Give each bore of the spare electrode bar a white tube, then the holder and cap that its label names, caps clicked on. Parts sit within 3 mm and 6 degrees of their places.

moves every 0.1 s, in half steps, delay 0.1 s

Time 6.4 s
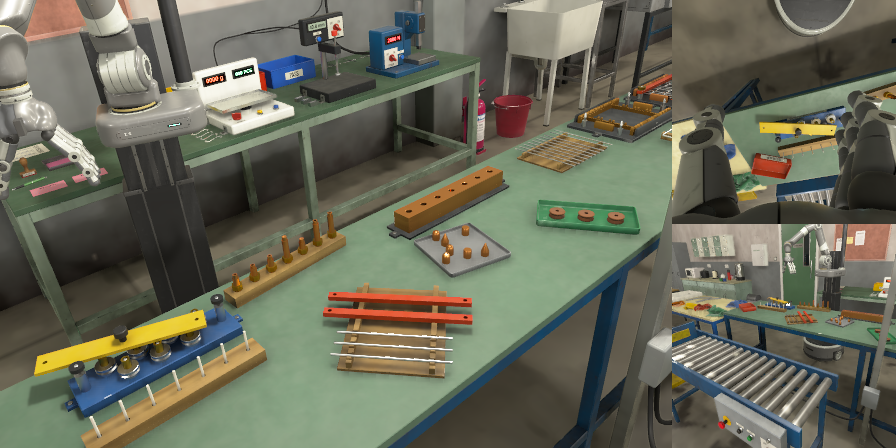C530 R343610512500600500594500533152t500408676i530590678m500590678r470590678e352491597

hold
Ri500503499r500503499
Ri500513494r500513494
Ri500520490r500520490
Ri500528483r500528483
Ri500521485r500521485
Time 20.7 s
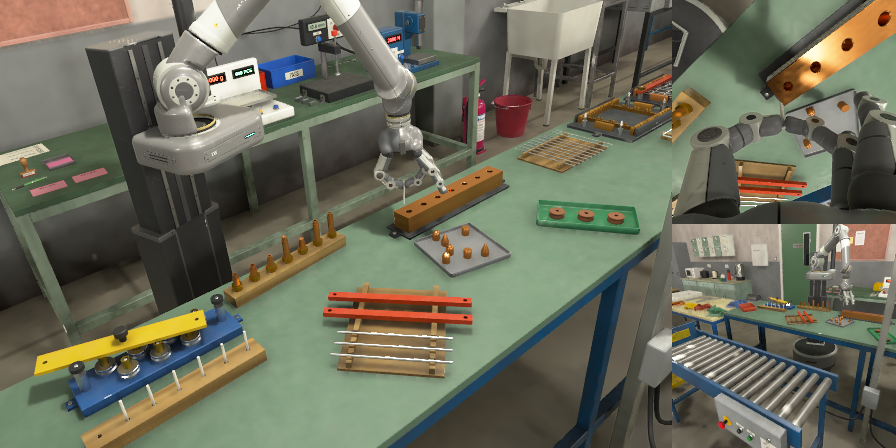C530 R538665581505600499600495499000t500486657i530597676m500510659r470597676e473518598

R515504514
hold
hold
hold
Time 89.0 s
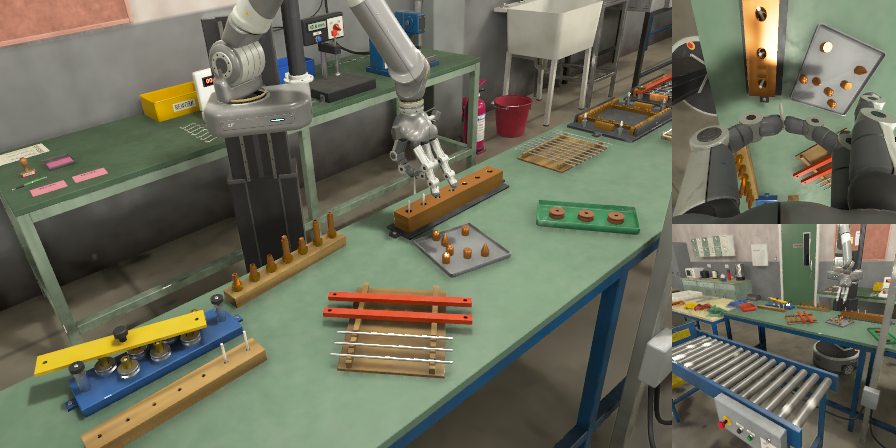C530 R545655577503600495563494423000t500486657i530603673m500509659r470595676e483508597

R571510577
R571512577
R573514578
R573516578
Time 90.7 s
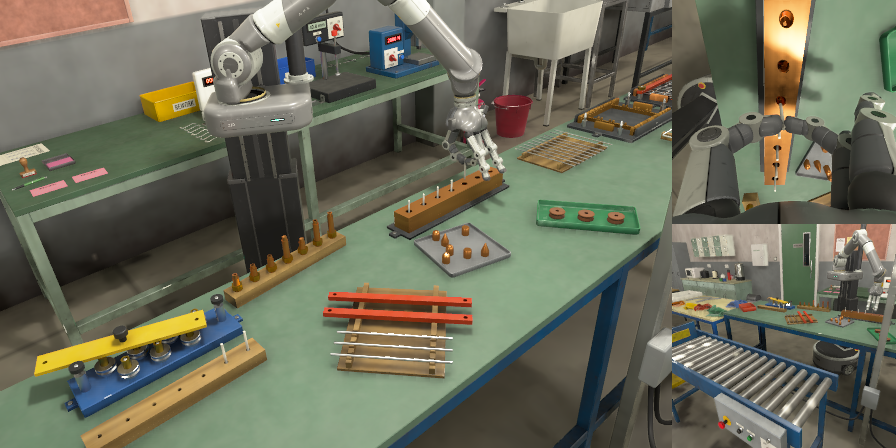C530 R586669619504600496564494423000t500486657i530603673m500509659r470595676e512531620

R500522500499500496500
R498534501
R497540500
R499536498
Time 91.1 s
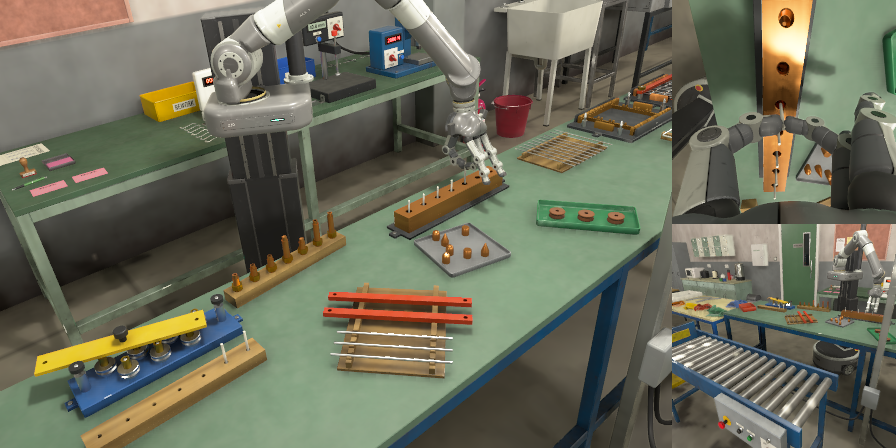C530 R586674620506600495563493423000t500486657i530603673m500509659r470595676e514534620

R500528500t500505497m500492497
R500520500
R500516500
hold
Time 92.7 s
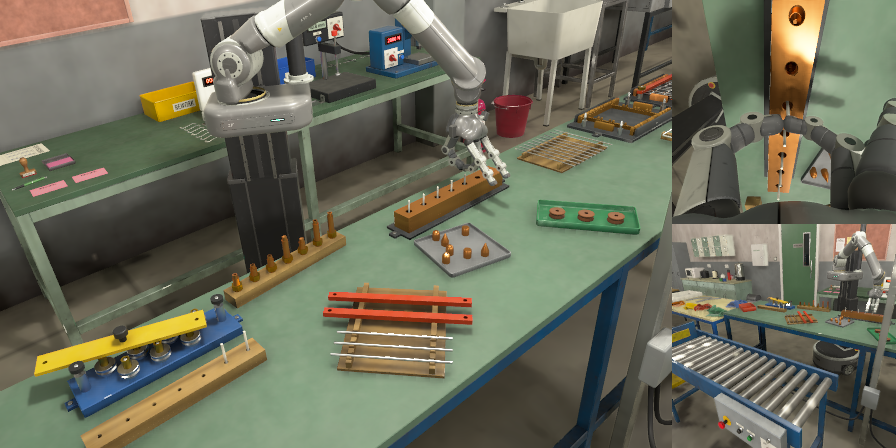C530 R584674621499600501564502423000t500488658i530624658m500509661r470624658e515536616

R500520497t500502498i500492506r500493506
R500522497t500502499i500492507m500496498r500493506
R500520500i500493505r500492506
R497518500i500494504m500498500
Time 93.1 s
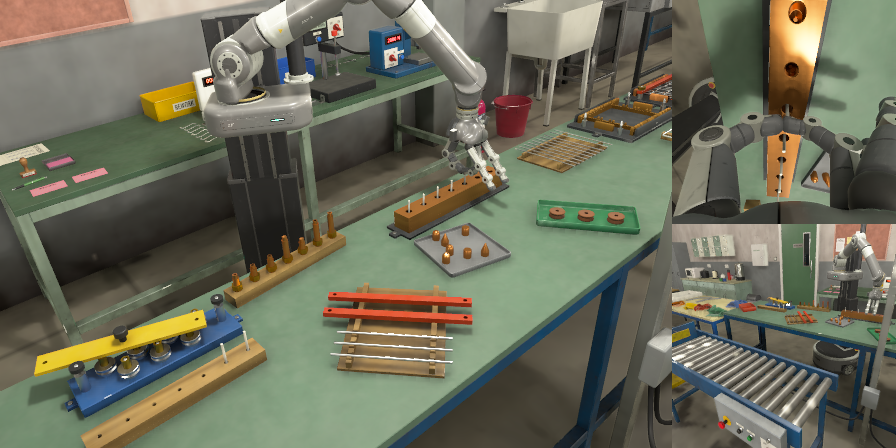C530 R585677621498600502564502423000t500488657i530620661m500506659r470620661e516538616

R497516500t500501500i500497502m500499501r500496503
Ri500496503m500500502r500496502
Rt500501500m500500502r500497502
R496512501t500501500
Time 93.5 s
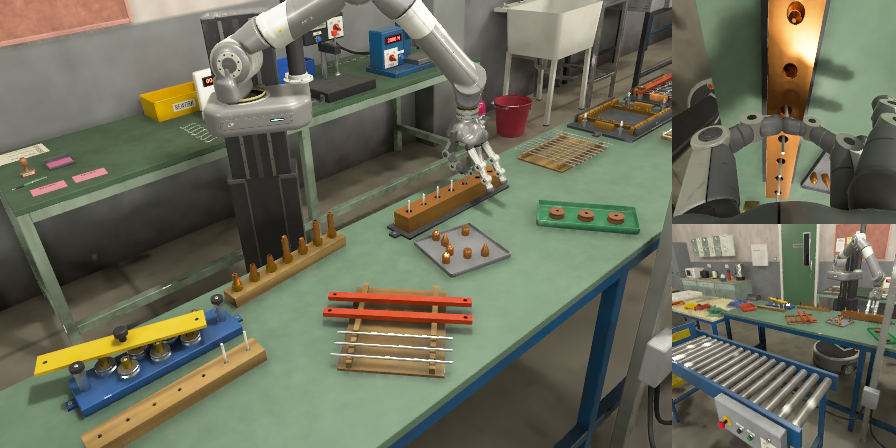C530 R585678620499600502564502423000t500487657i530614666m500506657r470613666e516539616

R496506501t500499500m500501502
R495496504
R495490504
R497484502
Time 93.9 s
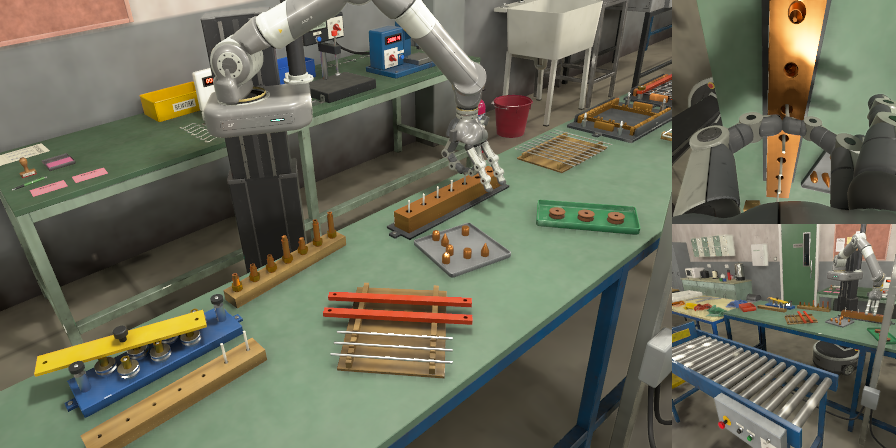C530 R585677621499600502564502423000t500486657i530611668m500507658r470610668e516538616

R498478501t500499500i500503497m500502500r500504498
R498476497t500495501i500510493m500508501r500510493
R489484486t500493501i500513490m500511501r500512490
R473496470i500510492r500507494
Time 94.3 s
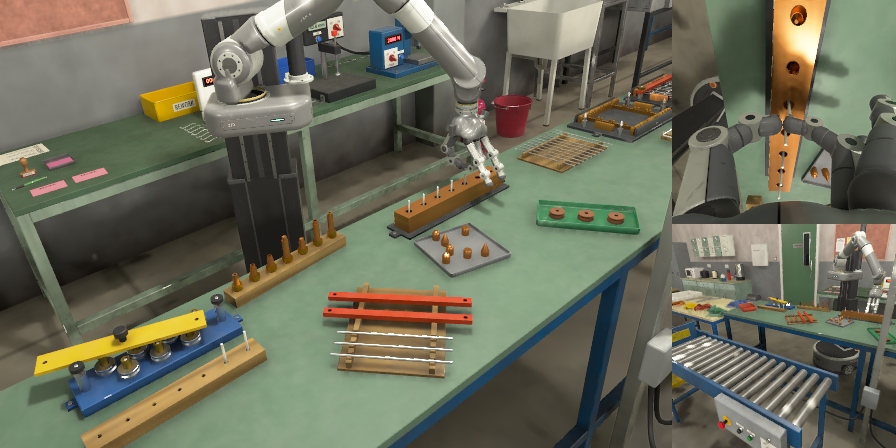C530 R584673621499600502564502423002t500485657i530614665m500510659r470616665e514535616

R453500450r500505496
R439498431t500499500i500504496r500503497
R430500422r500505496
R428500419
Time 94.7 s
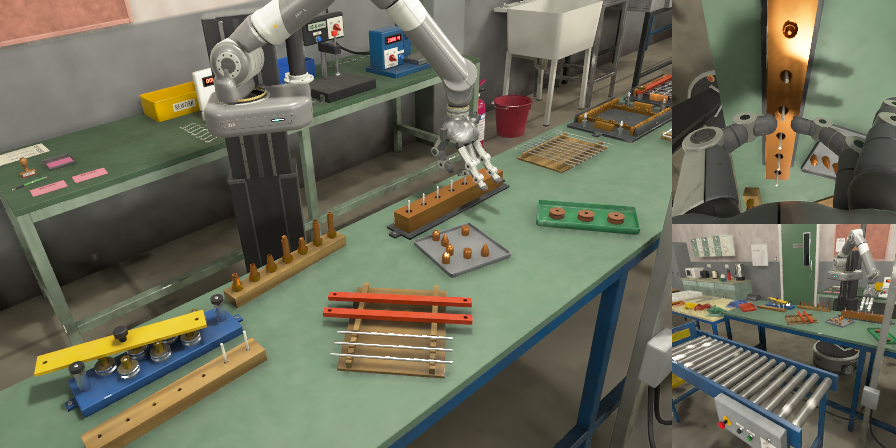C530 R575672610499600502564502423016t500479658i530622660m500519660r470621660e509530610

R426500420i500504496m500499500
R426500420t500501500
R428500419497500500500
R428500419
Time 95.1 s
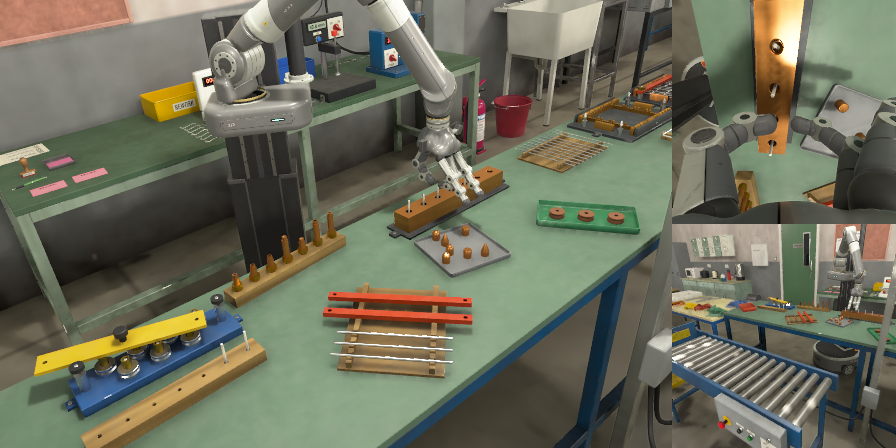C530 R558672592499600502564502423015t500480658i530622660m500518660r470624657e501524599

R427502422
R429500421
R428500419499500498500
R428500419
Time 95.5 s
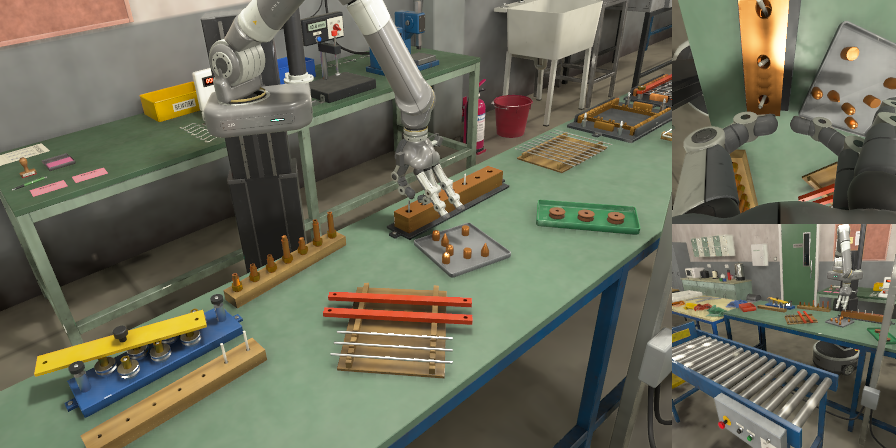C530 R542673575499600501564501423014t500480658i530622660m500518660r470624657e492520589

R426500420
R426502420
R429502421497500500500
R429502421
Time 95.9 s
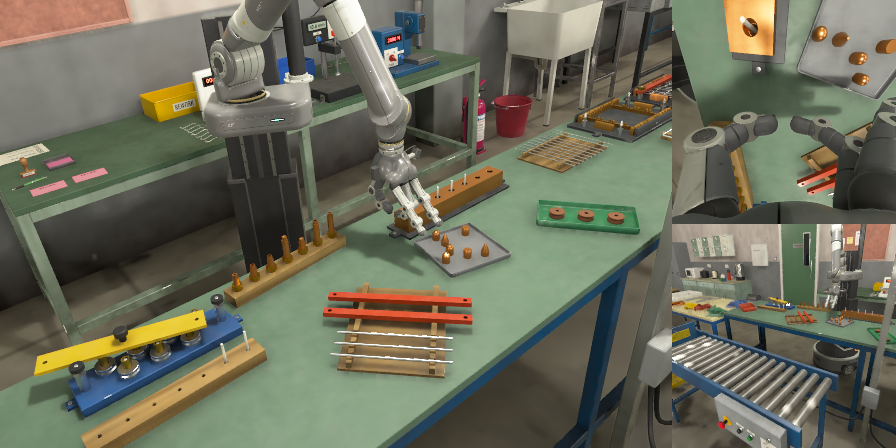C530 R527673559500600500564500423014t500480658i530622660m500518660r470624657e482518579

R426500420
R426500420
R428502419499502498500
R429502421
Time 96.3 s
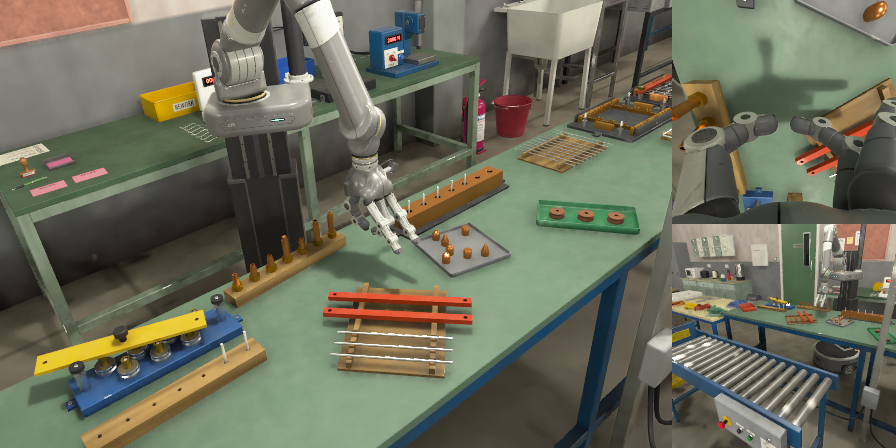C530 R509673539501600499564499423014t500480658i530622660m500518660r470624657e470518569

R427500422497500500500
R428500419
R428502419e437516462
R428502419e435518463
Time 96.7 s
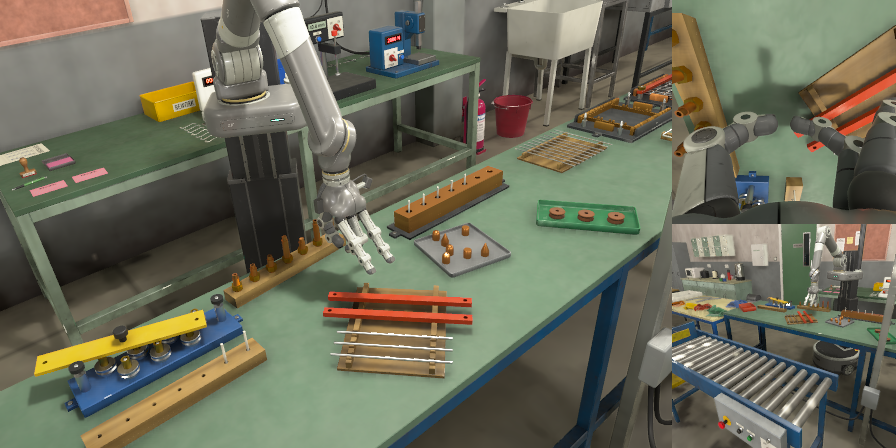C530 R493673521502600498564497423014t500480658i530622660m500518660r470624657e458520561

R426502420499500498500e442518468
R429500421e447518472
R429502421497500500500e447522472
R428502419
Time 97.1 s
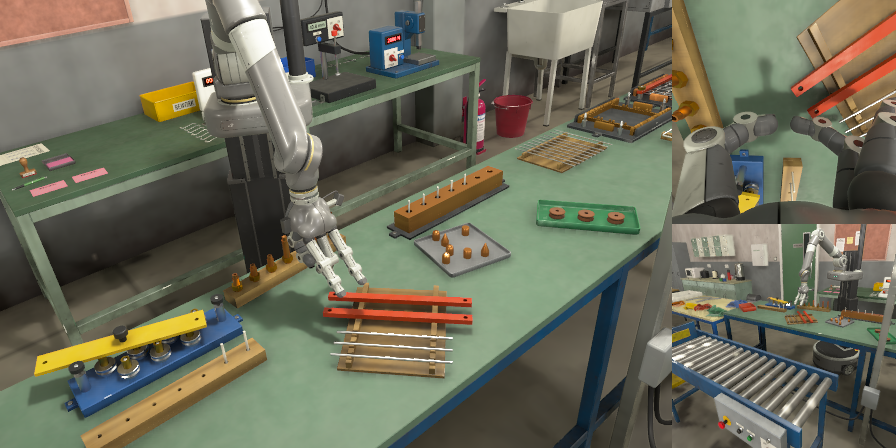C530 R477674503503600498564497423014t500480658i530622660m500518660r470624657e444524553

R426502420
R429502421499500498500
R429504421
R429504421497502500500
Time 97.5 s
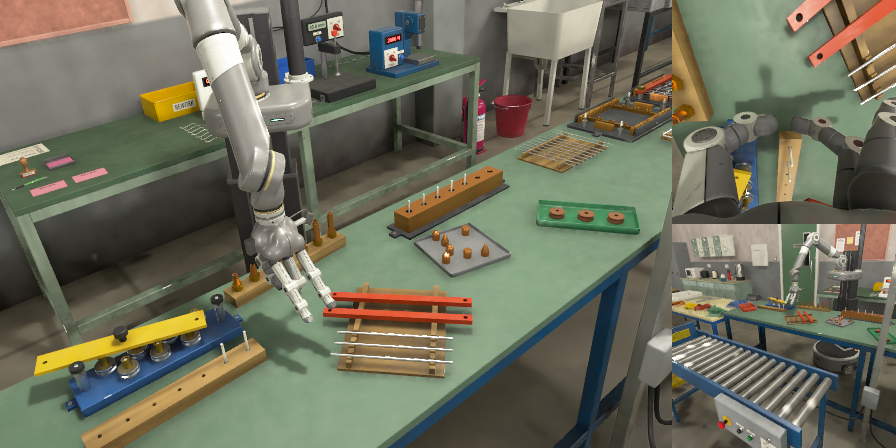C530 R460674485503600497564496423014t500480658i530622660m500518660r470624657e432531547

R429504421
R429504421497500500500
R431504424
R437506432
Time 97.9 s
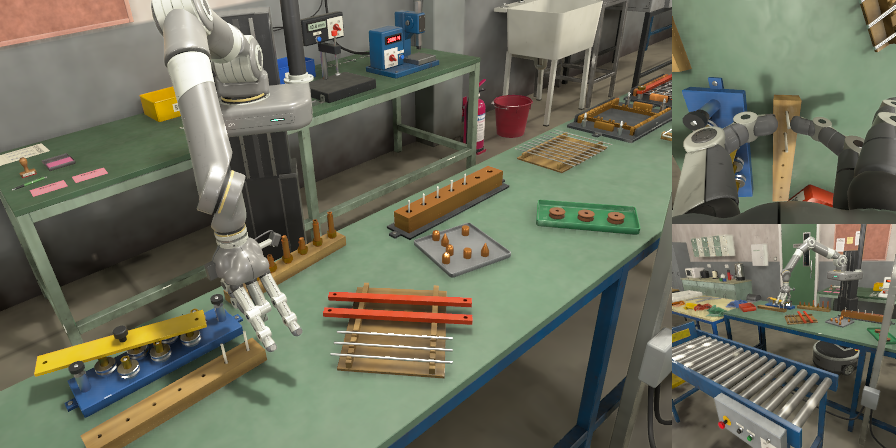C530 R446675469503600496564495423014t500480658i530622660m500518660r470624657e423541542

R455506449
R471506467
R487504485
R496502495
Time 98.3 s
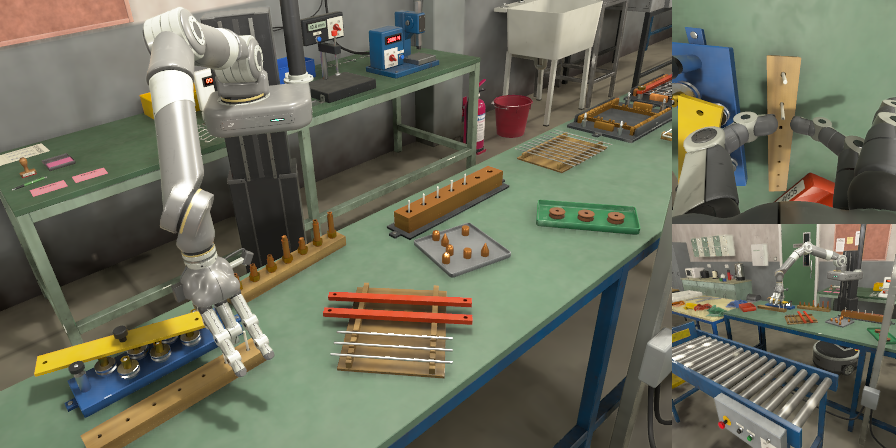C530 R433677455504600496564494423014t500480658i530622660m500518660r470624657e418551538

hold
hold
R500514500
R500528500
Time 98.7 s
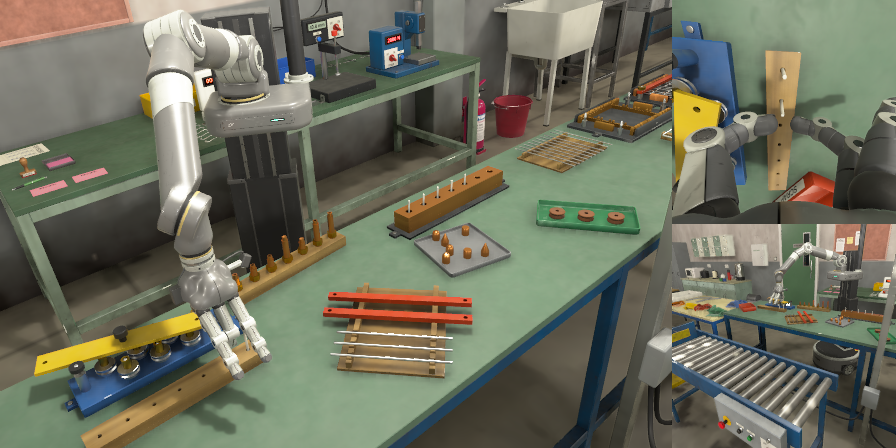C530 R433677455504600496564494423014t500480658i530622660m500518660r470624657e418551538

R500532500
R500528500t500504500i500503497m500496500
R501518502m500495500
R500508500t500504500m500495500
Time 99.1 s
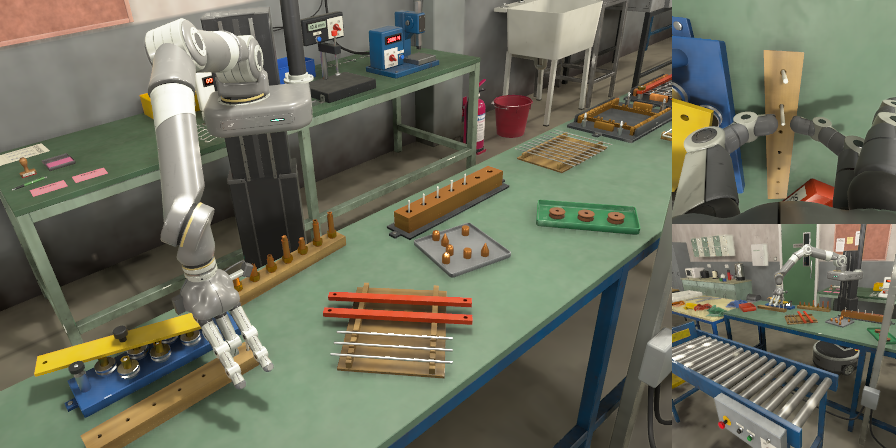C530 R433683455504600496564494423013t500481658i530622660m500517660r470624657e419556537

Rt500504500m500495500
R500498500t500504500m500495500
Rt500504500m500495500
Rt500500499i500503497m500498498
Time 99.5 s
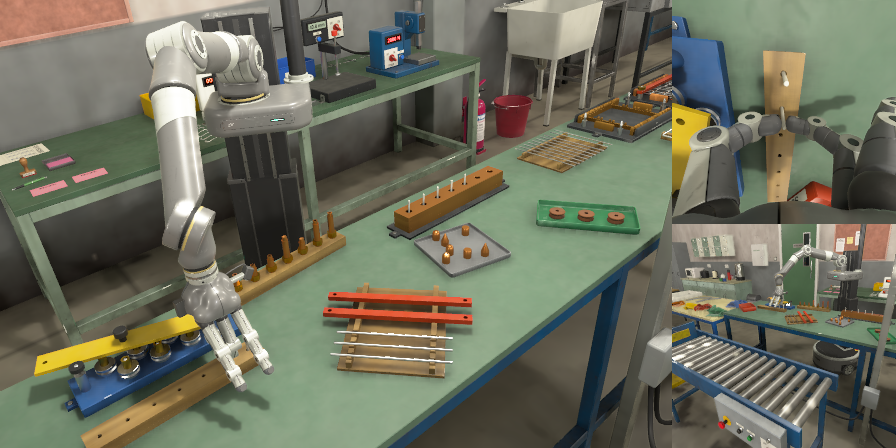C530 R433684455504600495564494423003t500485658i530621660m500511660r470624657e419556536

Rt500502498i500501499m500495496r500496503
Rt500504496i500497503m500491494r500493506
Ri500494505r500493506
R500494500t500505498i500492506m500491496r500492506
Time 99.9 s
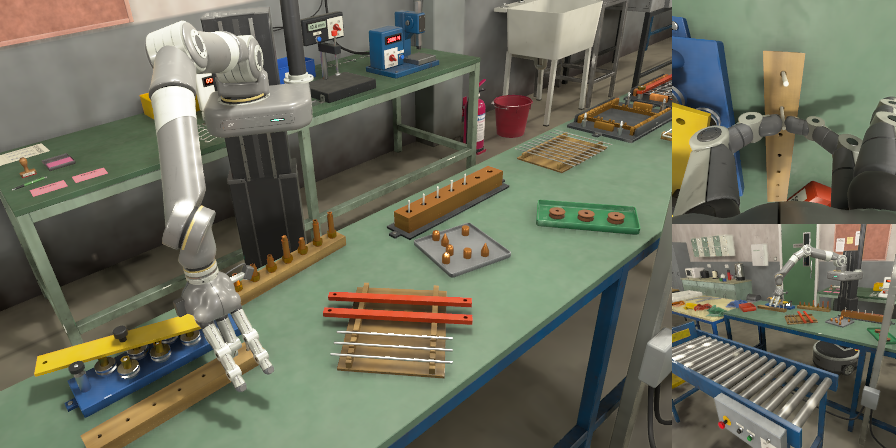C530 R433684455504600495564494423001t500486658i530620662m500510660r470622659e419556536

R500486500t500505498i500492506r500492506
R500482500r500492506
R498482501i500496503r500492505
R500482503r500492505
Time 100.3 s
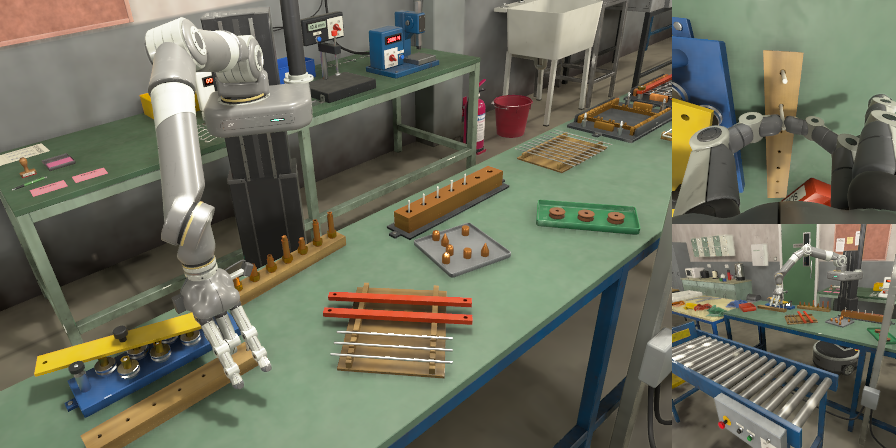C530 R433682454504600495564494423000t500486657i530611668m500509660r470613666e419554537

R501482502r500493504
R500482500r500493504
R500482500
R500482500
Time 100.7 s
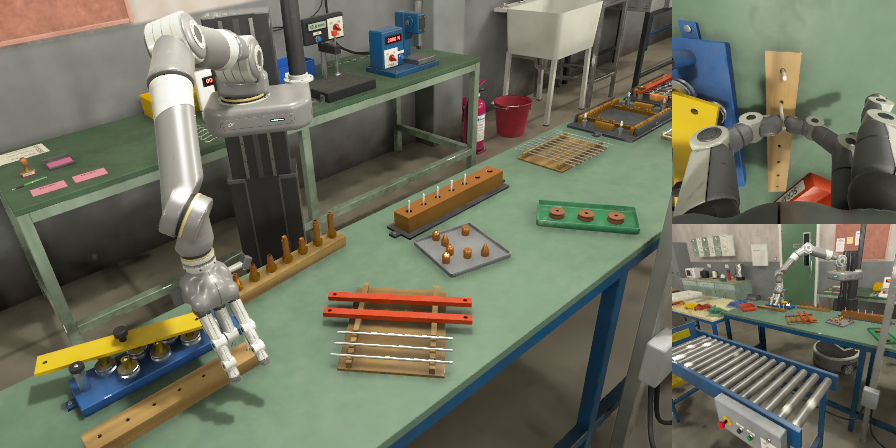C530 R433677455504600495564494423000t500486657i530608670m500509660r470603673e419551538

R500480500r500497501
R500480500
R500480500r500497501
R502476503r500497501
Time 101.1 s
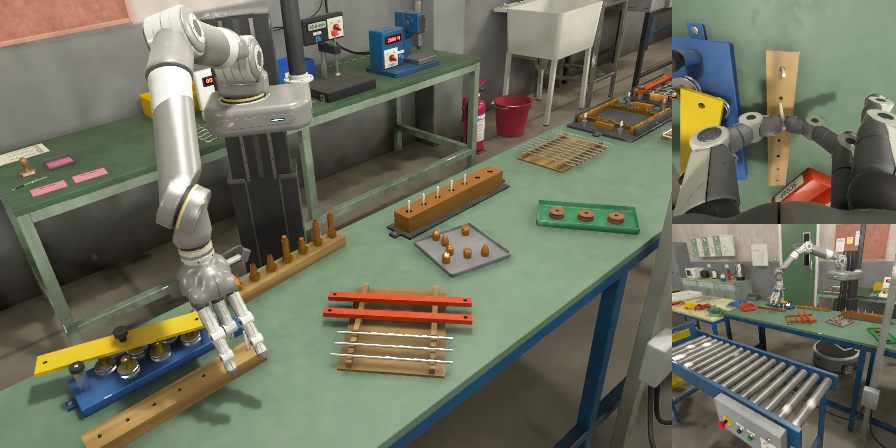C530 R433673455504600495564494423000t500486657i530608670m500509660r470598675e419549539

R507470510
R526460528500498500500
R546454548500496500500
R560456565500494500500
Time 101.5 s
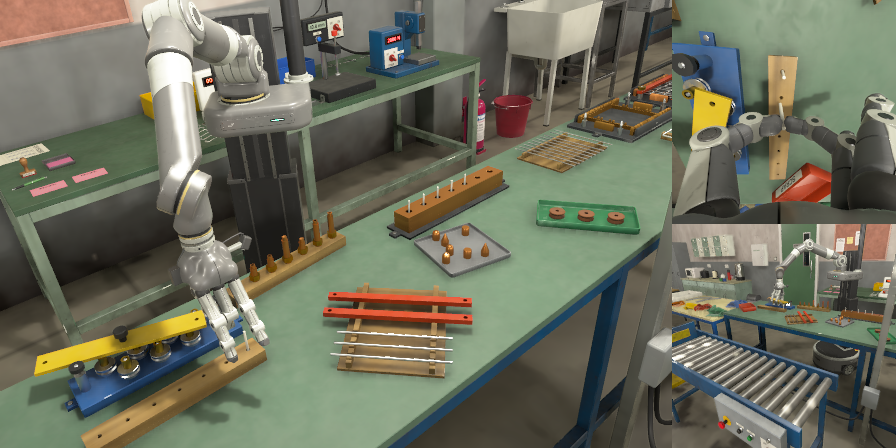C530 R435667458504600495564494424000t500486657i530608670m500509660r470595676e419542542

R569466573502494499500
R571474577502494499500
R571480577503492500500
R573482578501490502500
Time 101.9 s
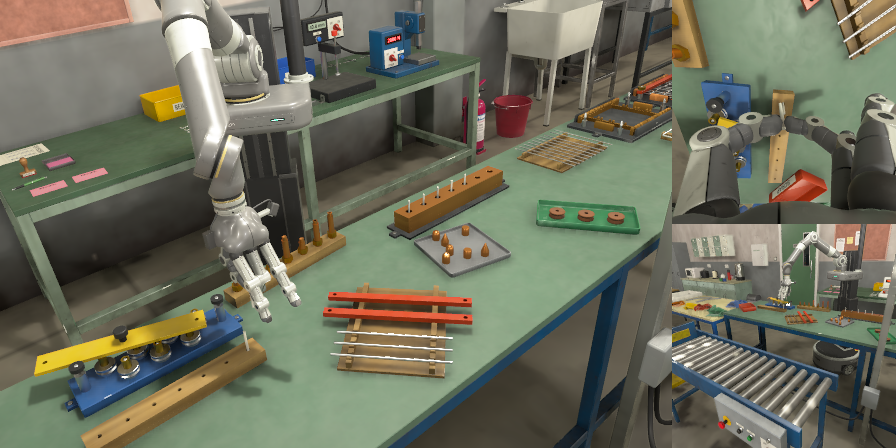C530 R450658473504600495567493426000t500486657i530608670m500509660r470595676e425527550

R574486580500488500500
R574488580502486499500
R573490578503486500500
R573490578503486500500
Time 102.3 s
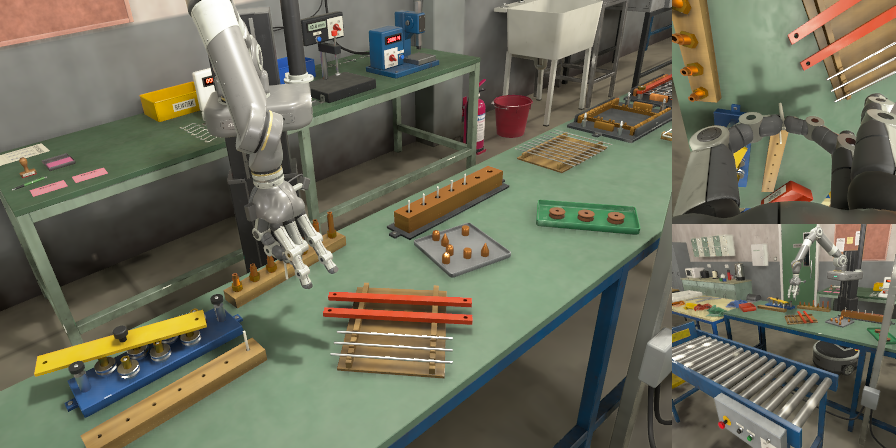C530 R467655491505600495574493433000t500486657i530608670m500509660r470595676e432517558

R573492578502484499500
R573494578500484500500e527480527
R573494578500484500500
R573494578502486499500
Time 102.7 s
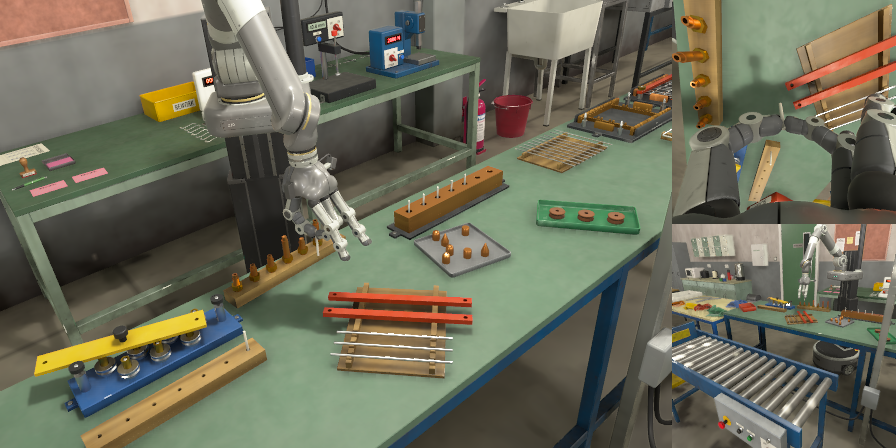C530 R481654506505600496580494441000t500486657i530608670m500509660r470595676e440511564

R575496579502486499500
R574498580501484502500
R573498578501484502500
R574498580502486499500
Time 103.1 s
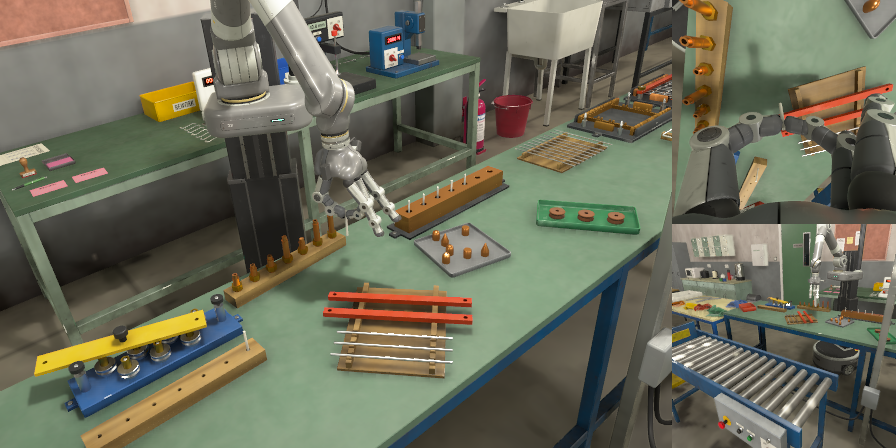C530 R500653526505600497588494452000t500486657i530608670m500509660r470595676e448508570

R574498580502486499500
R573500578502484499500
R573502578500484500500
R573502578500484500500
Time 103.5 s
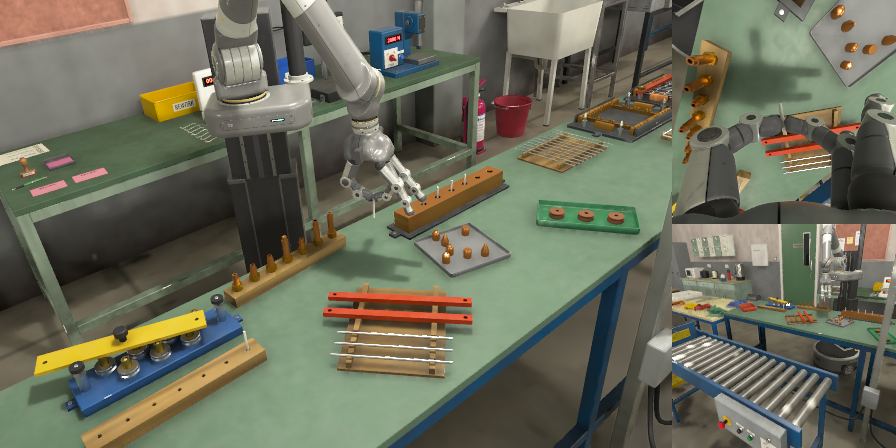C530 R517652544505600498593494463000t500486657i530608670m500509660r470595676e458507575

R574502580500486500500
R574504580500486500500
R574504580499484498500
R573504578500484497500
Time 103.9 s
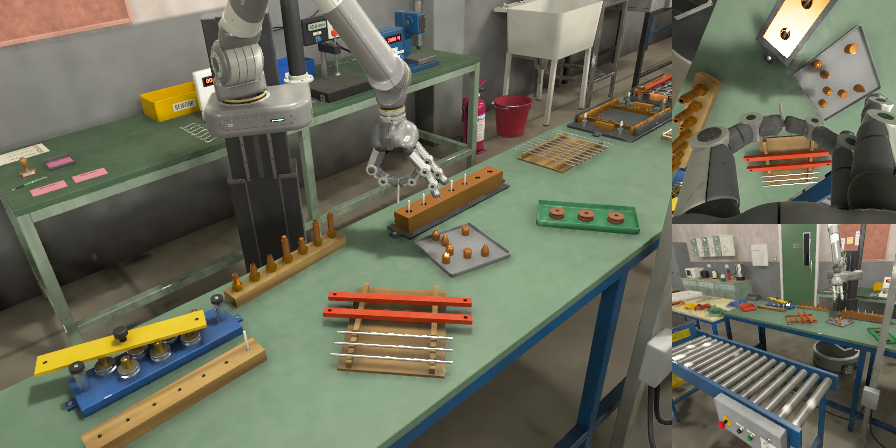C530 R533653562505600498596495474000t500486657i530608670m500509660r470595676e469508581

R573504578502484499500
R573506578500486500500
R574508580500486500500
R574508580502484499500
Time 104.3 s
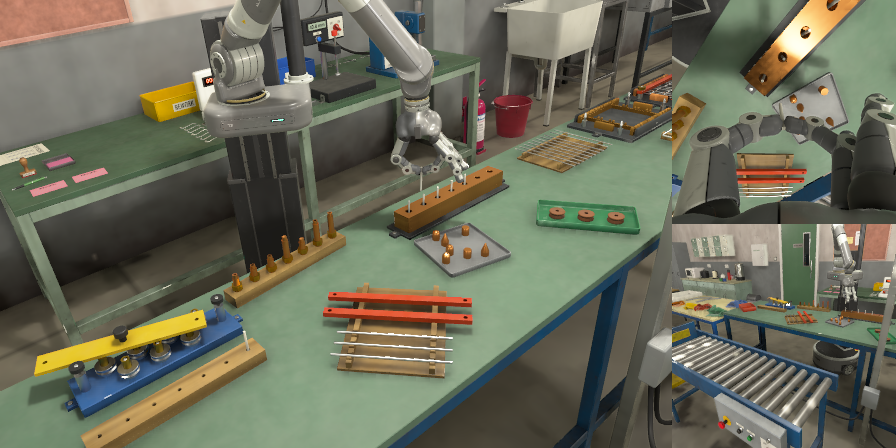C530 R550654579505600499599494485000t500486657i530608670m500509660r470595676e480512586

R571508577500484497500
R571510577499486498500
R574512580500488500500
R574514580500490500500
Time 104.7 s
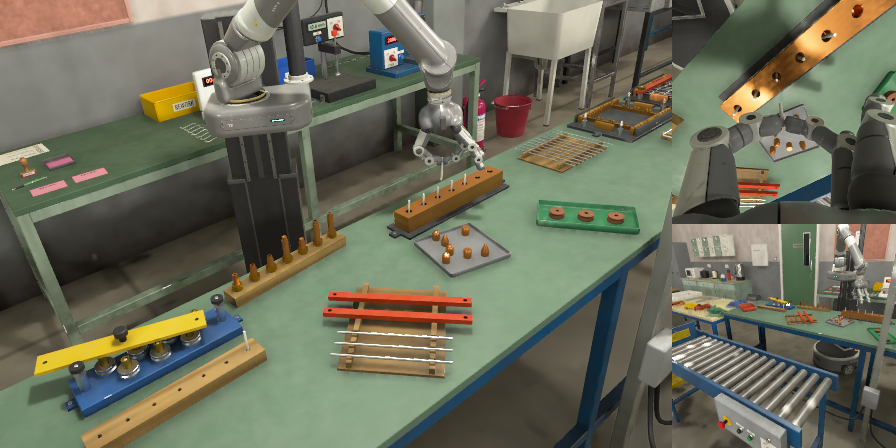C530 R567656597506600499600494497000t500486657i530608670m500509660r470595676e492518592

R571516577500490497500
R570518578500492497500
R569522576499494498500
R567528570500494500500
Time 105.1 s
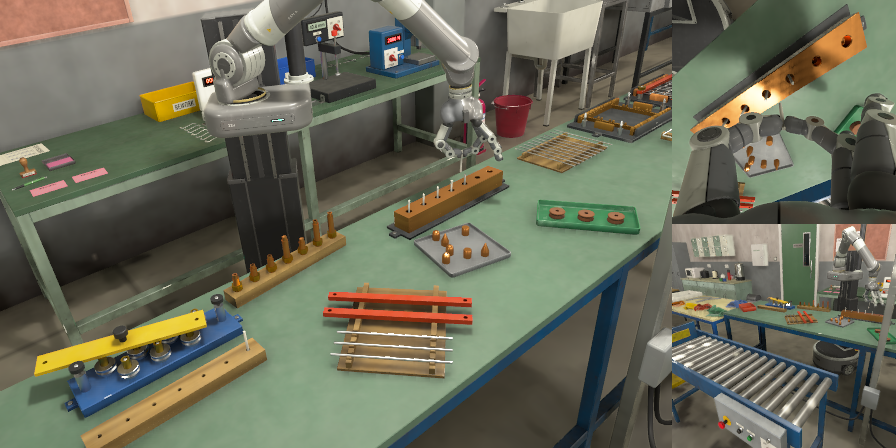C530 R583660614506600500600494504000t500486657i530608670m500509660r470595676e505528600

R559532563502496499500
R539532543500498497500
R519528523
R509516508500498497500
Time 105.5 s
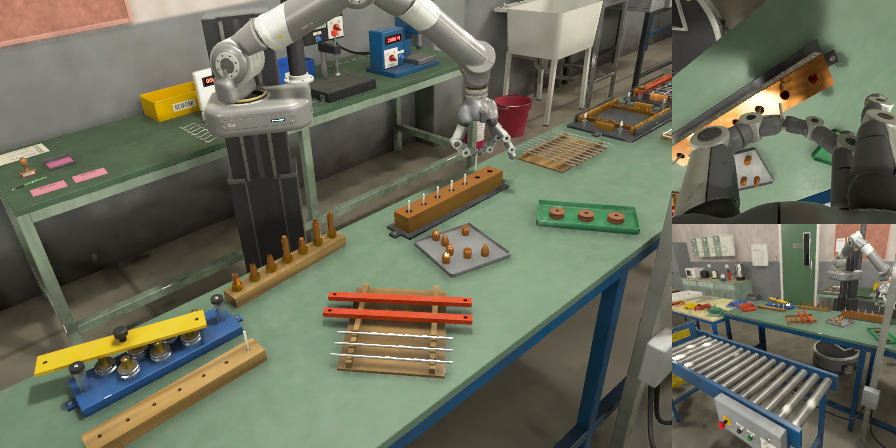C530 R596667628505600500600495507000t500486657i530608670m500509660r470595676e515540608

hold
hold
hold
hold
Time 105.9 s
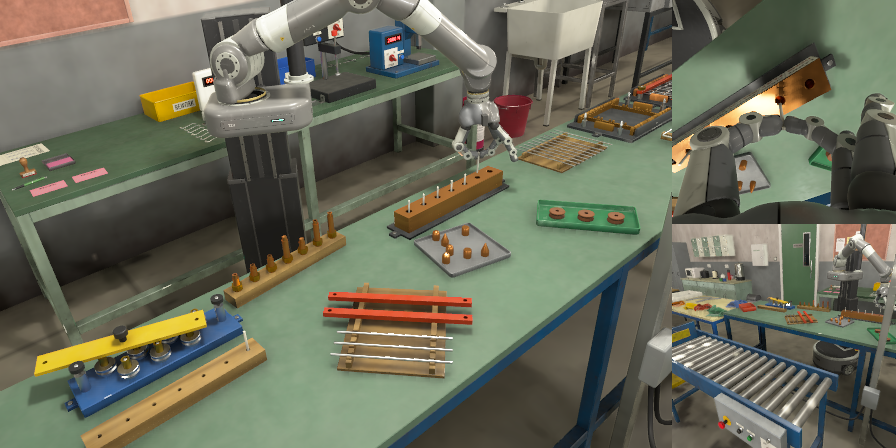C530 R597669629506600500599494508000t500486657i530608670m500509660r470595676e516542609

hold
R497510500502500499500
R497524500502500496500
R500534500
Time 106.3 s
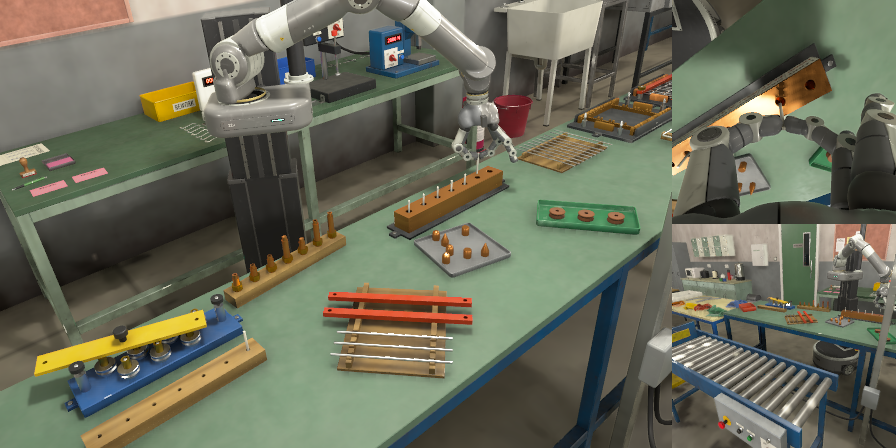C530 R597671629507600501599493508000t500486657i530608670m500509660r470595676e516542609

R500538500
R498536501
R500528500
R499522498
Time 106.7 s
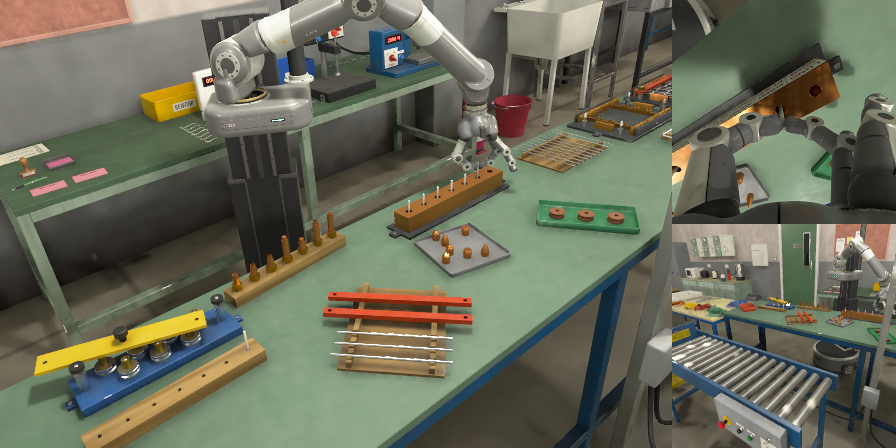C530 R597679629507600501599492508000t500486657i530608670m500509660r470595676e518546608

R499516498
R500510500
Rt500503498m500493496
R498500501t500501500m500498499
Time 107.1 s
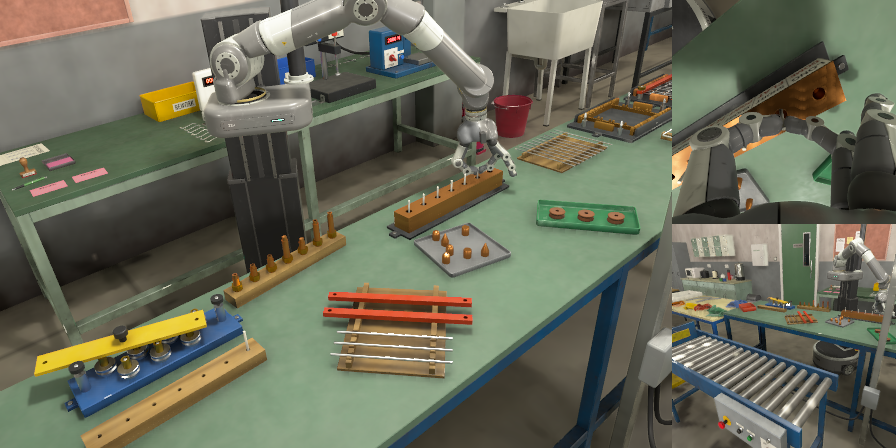C530 R597682629508600501599492508000t500486657i530608670m500509660r470595676e519549609

R498498501t500499500m500501500
R500492500t500498500m500502500
R500484500t500497500m500503500
R500470500500500503500t500496500m500503500
